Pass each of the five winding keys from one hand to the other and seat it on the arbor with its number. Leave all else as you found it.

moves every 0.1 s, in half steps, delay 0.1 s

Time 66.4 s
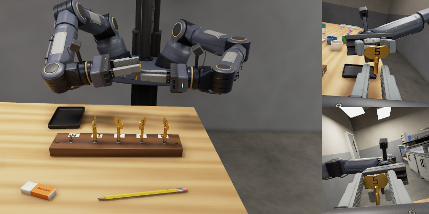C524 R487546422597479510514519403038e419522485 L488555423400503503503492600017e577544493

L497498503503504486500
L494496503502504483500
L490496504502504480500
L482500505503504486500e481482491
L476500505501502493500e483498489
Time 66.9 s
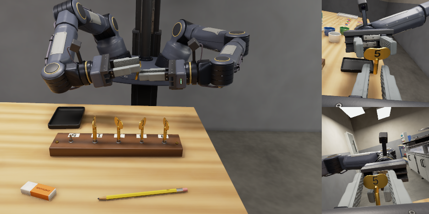C524 R487546422597479510514519403038e419522485 L487555423401515506504489599017e574538492

R500500503 L483502503
hold
hold
hold
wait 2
L503498503
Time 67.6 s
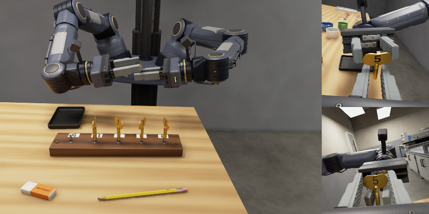C524 R487547422597479510514519403038e419522485 L484555423402518507505488599017e573537491

hold
hold
hold
L499498501500500500483
hold
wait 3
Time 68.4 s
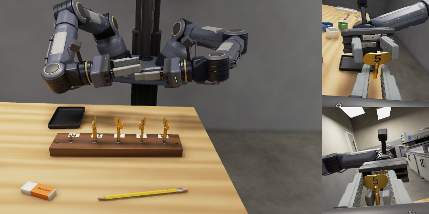C524 R487547422597479510514519403038e419522485 L484555423402518507505488599013e573537491

hold
R500498503500500500512 L500498503
hold
hold
hold
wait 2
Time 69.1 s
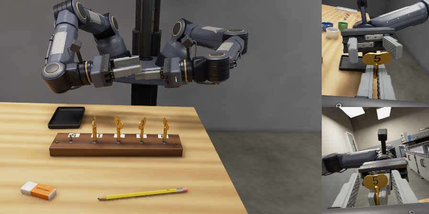C524 R487547422597479510514519403050e419522485 L484555423402518507505488599006e573537491

R484502502 L503498500501498499500
R462506499 L511498494500492497500
R448510500502506507500 L505500483498484496500
R444512504502514518500e472454518 L485506469500476494500
R449510510505520527500 L467510460501468493500
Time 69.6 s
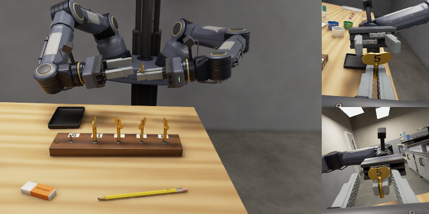C524 R481548421598481508512520403050e416522486 L486556421402520501498488599006e575536492

R455508512505522530500 L462514456501464493500
R459508514506524531500 L464514454500464492500
R461510512505524532500 L464514451500462492500
R461510512505522532500 L465512453500464492500
R461508512506522531500 L466514454503464491500
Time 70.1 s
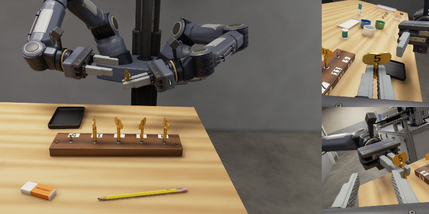C524 R468551424599508487485525404050e410500495 L476559409408526471467489594006e572532491

R458506512506522531500 L465514453503462491500
R456508514506524531500 L465514453500462492500
R456508514505524532500 L466514454500464492500
R456508514506522534500 L468514455500464492500
R458508512506522531500 L468514455501462490500
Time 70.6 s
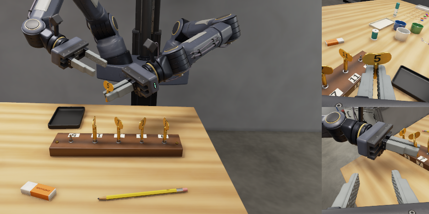C524 R457554427587536467458522412050e410483508 L466564396425533443438491578006e560524487

R456508514506524531500 L468514455501462490500
R455506515506524531500 L468512455500462492500
R455504515505524532500 L471514455501464493500
R459506514505520530500 L474512458501468493500
R469504512506516522500 L478512465500474494500
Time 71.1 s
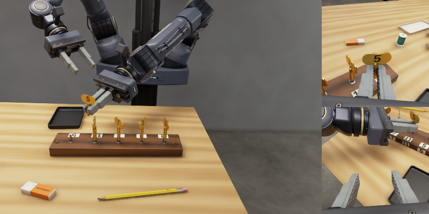C524 R445556430564561453435511425050e415472520 L458569383450539423415496553006e529512486

R473504511506514520500 L477518469500480494500
R478502509503514517500 L480518472498484496500
R480502509502510516500 L480514475497486497500
R486500506502508513500 L481510485499490499500
R494500503 L484502496
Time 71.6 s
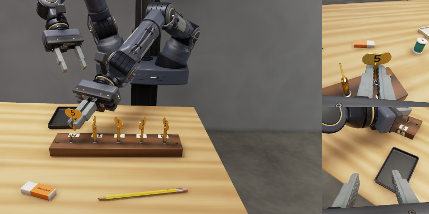C524 R437557433545573449424501435050e419467526 L452574374466541415407500537006e498520492

hold
hold
R503498503
hold
hold
L506500503
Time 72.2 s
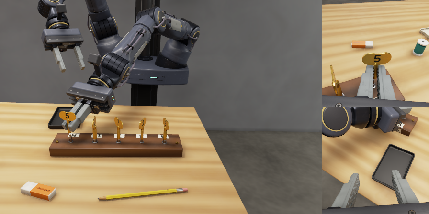C524 R436558433542574448423500436050e420467526 L450575373468541414406500535006e492524494

hold
L504498504
R503498503
hold
hold
L503500503500502500500
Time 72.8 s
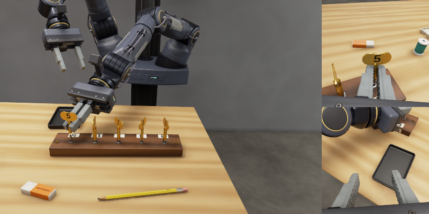C524 R436558433543574448423500436050e420467526 L451575373468541414406500535006e493523493

R501498501 L503500503497504500500
L503502503
L503504503
L503508503500496500500
L503504503500492500500
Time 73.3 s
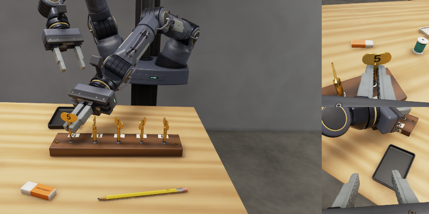C524 R436558433543574448423500436050e420467526 L451576373467540415407500537006e496523492

L502504504
L503502503500500500500
L503500503
L503498503500502500500
hold
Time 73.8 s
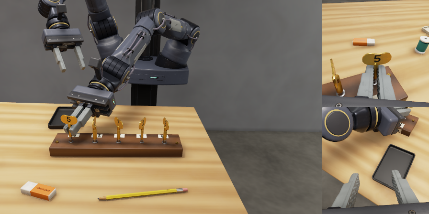C524 R436558433543574448423500436050e420467526 L451577373469540414406500534006e492525493

hold
L503502503
L503508503
L503510503
L503510503
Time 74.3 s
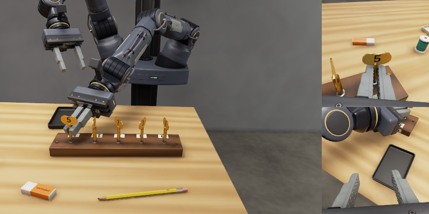C524 R436557433543574448423500436050e420467526 L451578373469540414406501535006e493525493

hold
hold
L503502503500500500510
hold
hold
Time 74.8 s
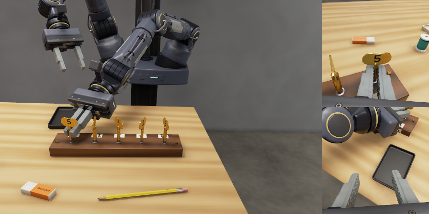C524 R436558433543574448423500436050e420467526 L451579373468539414406501535006e493526492

hold
L503500503
hold
L509492514
L516482532
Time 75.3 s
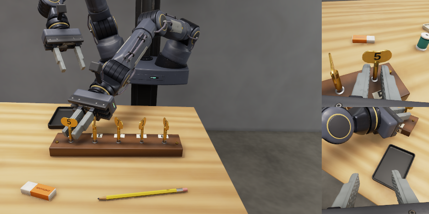C524 R436558433543574448423500436050e420467526 L451579373469540414406501535016e494526492

L520468552507502498534
L518454565517506494500
L517448566524510490500
L518450556529510489500
R501498501 L515458542528508491500
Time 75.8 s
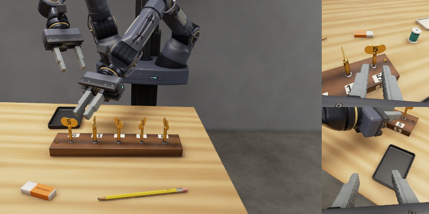C524 R436557433543574448423500436050e420467526 L455571386467549419408501538027e500503497

L512468531522506491500
L509480520514502494500
hold
hold
hold
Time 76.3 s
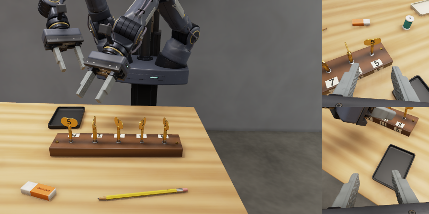C524 R436557433543574448423500436050e420467526 L457564393467564430409500542050e496496504

L501498501
hold
hold
L499498501
hold
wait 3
